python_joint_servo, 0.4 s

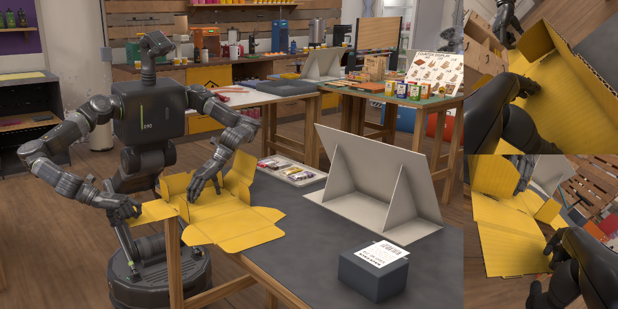R joints 53 62 -48 82 123 -46 -64, 569 -305 -8, 25 33 -91, 54 74 41, 28, tips 16 17 107, 16 77 108, 6 44 74, -10 40 66, -21 39 60. L joints 80 16 -66 69 93 -71 -46, 559 -25 15, 2 -3 -100, 2 100 -3, 96, tips 15 11 123, 21 -104 125, 4 -104 125, -12 -105 122, -28 -102 104. Torso joints 188. Base. Camera 1794 -678 643, -80 50 -32, 53 84 -2
right.servo_j([0.929, 1.085, -0.844, 1.439, 2.140, -0.804, -1.115])
right.gripper.move(0.028)
right.move_thumb(0.016, 0.017, 0.107)
right.move_index(0.016, 0.077, 0.108)
right.move_middle(0.006, 0.044, 0.074)
right.move_ring(-0.010, 0.040, 0.066)
right.move_little(-0.021, 0.039, 0.060)
left.servo_j([1.397, 0.277, -1.160, 1.211, 1.624, -1.239, -0.808])
left.gripper.move(0.096)
left.move_thumb(0.015, 0.011, 0.123)
left.move_index(0.021, -0.104, 0.125)
left.move_middle(0.004, -0.104, 0.125)
left.move_ring(-0.012, -0.105, 0.122)
left.move_little(-0.028, -0.102, 0.104)
torso.move(0.188)
base.move(0.000, 0.000, 0.000)

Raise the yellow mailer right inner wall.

right.servo_j([0.930, 1.080, -0.834, 1.509, 2.123, -0.754, -1.056])
right.gripper.move(0.029)
right.move_thumb(0.017, 0.017, 0.107)
left.servo_j([1.386, 0.265, -1.182, 1.188, 1.611, -1.245, -0.814])
left.gripper.move(0.085)
left.move_thumb(0.014, 0.006, 0.124)
left.move_middle(0.003, -0.103, 0.127)
left.move_little(-0.028, -0.104, 0.102)
torso.move(0.187)
base.move(0.000, 0.000, -0.001)
